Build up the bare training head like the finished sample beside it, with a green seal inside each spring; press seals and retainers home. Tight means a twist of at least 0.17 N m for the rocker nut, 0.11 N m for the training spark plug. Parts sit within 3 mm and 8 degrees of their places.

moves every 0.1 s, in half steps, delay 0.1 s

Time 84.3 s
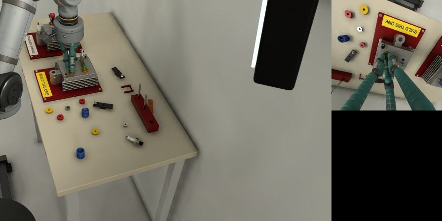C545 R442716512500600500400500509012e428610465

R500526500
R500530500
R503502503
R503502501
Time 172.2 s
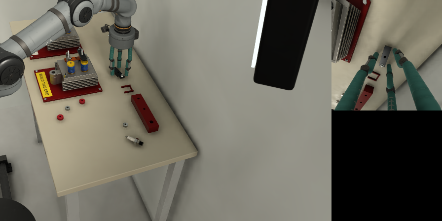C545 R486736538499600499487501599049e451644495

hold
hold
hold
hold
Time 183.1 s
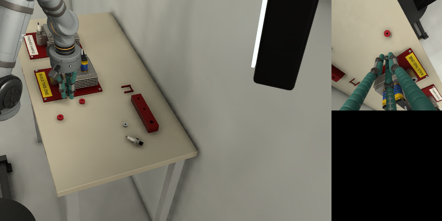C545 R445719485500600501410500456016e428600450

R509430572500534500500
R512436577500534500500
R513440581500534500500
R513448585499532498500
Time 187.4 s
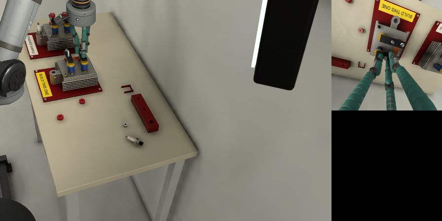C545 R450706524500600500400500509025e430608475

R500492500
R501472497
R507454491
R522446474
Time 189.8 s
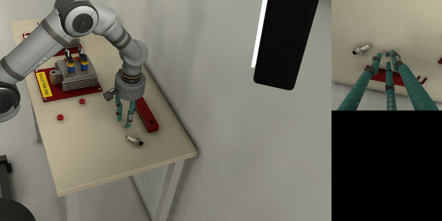C545 R499731465499600500400499509033e462617444

hold
R499514498
R499526498
R497528499
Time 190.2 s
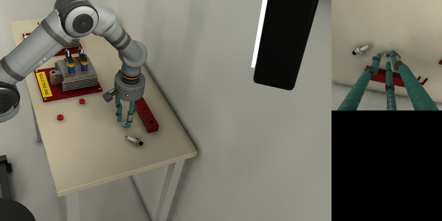C545 R499734465499600500400499509033e463618444

R501522502
R500512500
R500504500
hold
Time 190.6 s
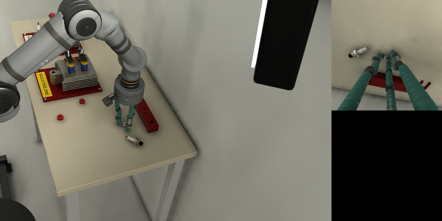C545 R499737465499600500400499509033e464620445

R500500500500498500477
hold
R500500500500500500500
hold
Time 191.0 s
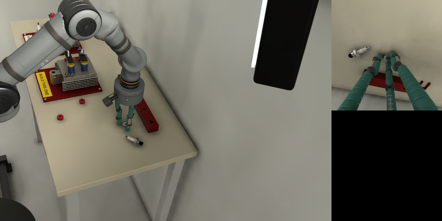C545 R499737465499600500400499509023e464620445

hold
hold
hold
hold
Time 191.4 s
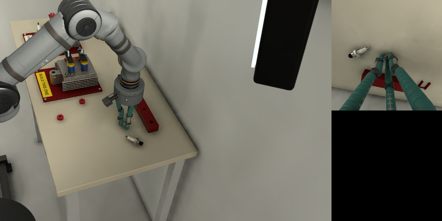C545 R498737465499600500400499509016e464620445

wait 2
R501496502
R499480503
R497460503
R487442510
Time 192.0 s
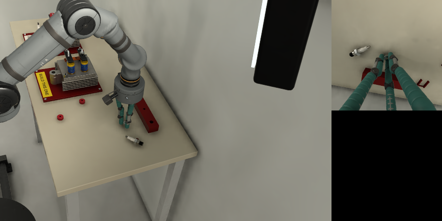C545 R498732465500600500400500509016e462617444

R474432521
R457430537
R445430550
R437436558
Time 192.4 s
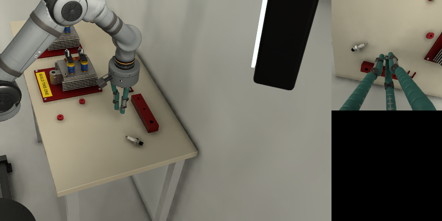C545 R492719471500600500400500509016e455610444

R432444562
R428452563
R425456565
R423460567
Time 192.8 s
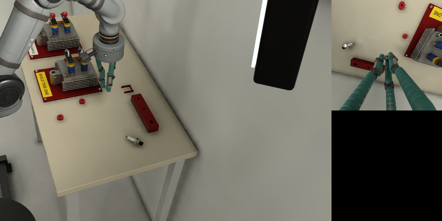C545 R475706486500600500400500509016e440602450

R423464567
R423468567
R422470570
R421474571e465500531
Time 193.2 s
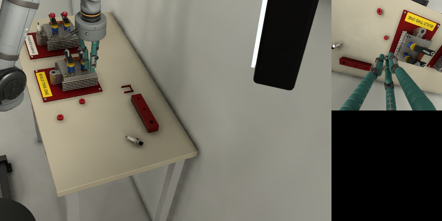C545 R459699501500600500400500509016e431599456

R422478570
R428486563
R438492555
R451500543
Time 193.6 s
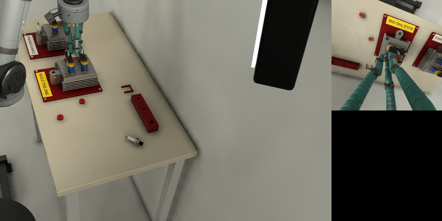C545 R443695515500600499400500509016e424600464

R465508531
R483512516
R495510504
hold
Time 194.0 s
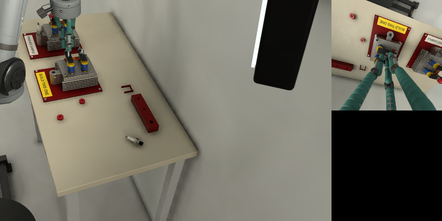C545 R439697519500600500400500509016e422600467

hold
R500500500
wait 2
R500504500
R500506500
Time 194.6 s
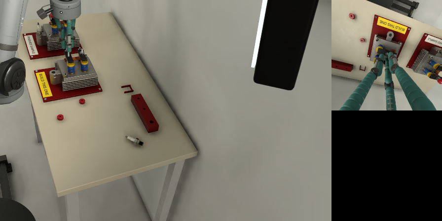C545 R439698519500600500400500509016e422600467

R500510500
R500510500
R500512500
R500512500
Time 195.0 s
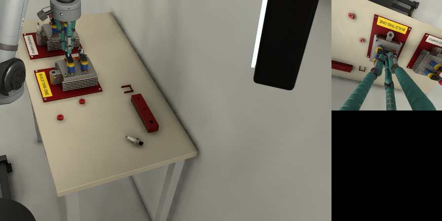C545 R439700519500600500400500509016e423601468

R498512501
R500512500
R500512500
R500510500
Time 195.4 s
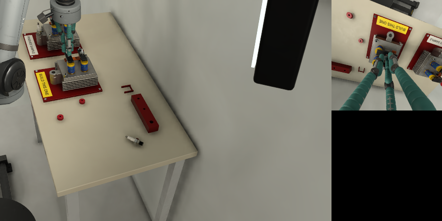C545 R439702519500600500400500509016e423602469

R500510500
R500512500
R500512500
R500512500
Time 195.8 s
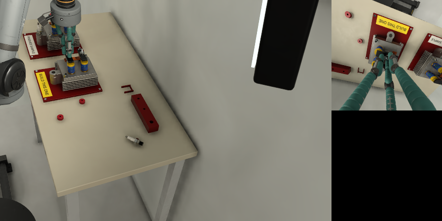C545 R439704519500600500400500509016e423602470

R500510500
R500500500
hold
hold
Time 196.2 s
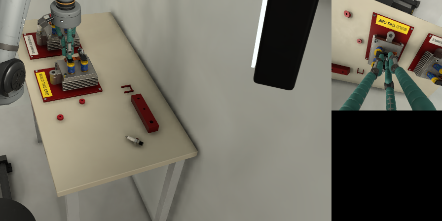C545 R439706519500600500400500509016e423603470

hold
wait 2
R500500500500500500510
R500500500500500500509
hold
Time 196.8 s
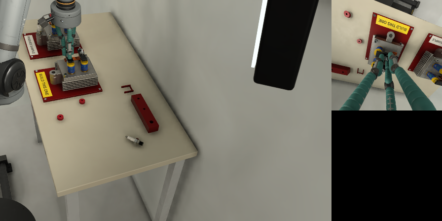C545 R439706519500600500400500509018e423603470

hold
hold
R499484498
R500464494
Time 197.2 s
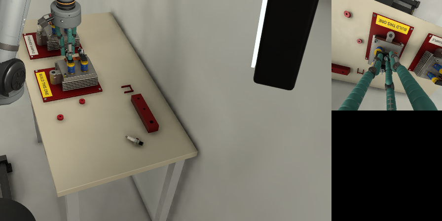C545 R439706519500600500400500509025e423603470

R500456474
R503460447500500500512
R505478421
R504502402
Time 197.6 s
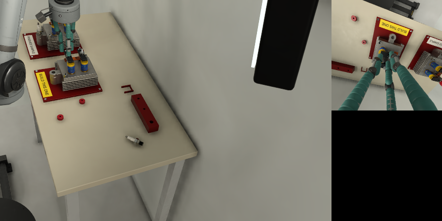C545 R439697511500600500400500509027e422597458

R504524397
R503536400
R503548404
R503556406
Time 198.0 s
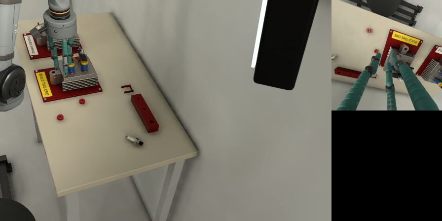C545 R439702490500600501400500509037e422594444

R504564414
R503572421
R503574436e525522499
R500574452e526532507
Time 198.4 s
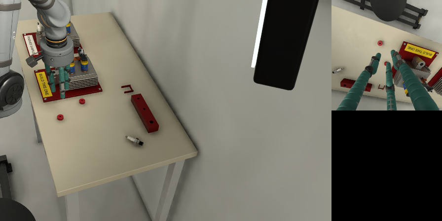C545 R440717472500600500400500509037e426596441

R501564470e522532517
R500552485e517530521
R500532496e511524511
R499512498
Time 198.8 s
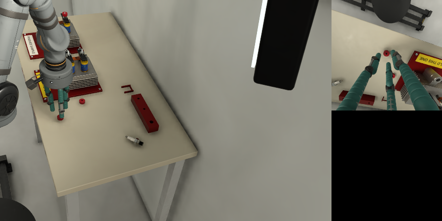C545 R440730466499600500400499509037e429603444

R499500498
hold
hold
hold
